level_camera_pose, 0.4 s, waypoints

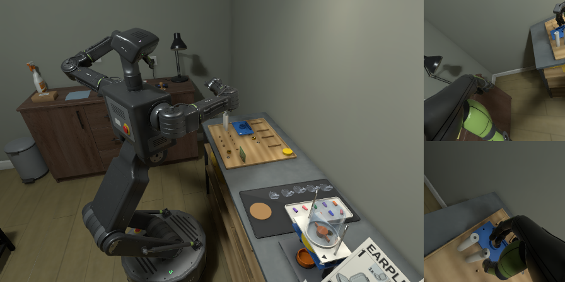R 75 668 1367, 0 100 0, 81 0 58, 38, tips 15 20 124, 23 73 126, 6 73 126, -10 40 66, -21 39 60. L -428 431 1478, 0 100 0, -73 0 -68, 96, tips 15 12 123, 21 -106 124, 4 -106 125, -13 -107 122, -28 -104 102. Base. Camera 815, -1 55 84, 100 3 0
R519667592500600500581500558038t500500500i500500500m500500500r500500500l500500500 L393608619500600500427500432096t500500500i500500500m500500500r500500500l500500500 B500500500

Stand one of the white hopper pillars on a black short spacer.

R519677591500600500581500558038r500500499
